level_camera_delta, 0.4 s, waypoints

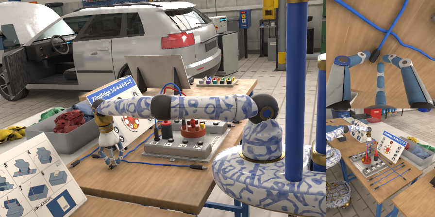R -267 647 1365, 9 100 3, 90 -7 -42, 26, tips 0 -36 147, 12 7 146, -12 7 146. Base. Camera 1496, -3 30 95, 100 9 0

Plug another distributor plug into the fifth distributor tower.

R502515500500500500499t500500500i500500500m500500500 B500500500
